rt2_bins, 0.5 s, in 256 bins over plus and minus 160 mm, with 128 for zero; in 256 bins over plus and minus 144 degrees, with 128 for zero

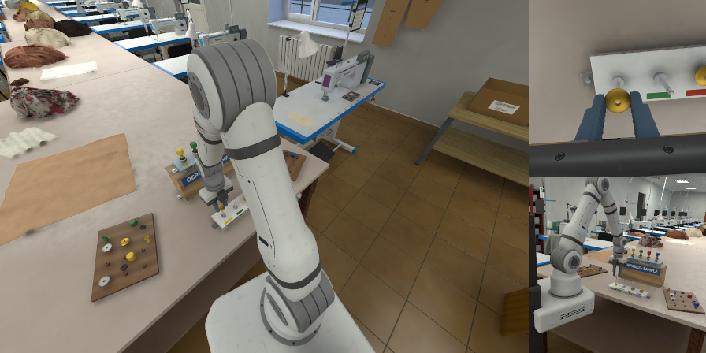R 465 60 95, 0 0 -100, 30 -95 0, 27. Base. Camera -5 113 730, 61 -32 -73, -46 -89 0

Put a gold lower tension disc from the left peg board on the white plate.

0 128 128 124 128 128 128 218 128 128 128
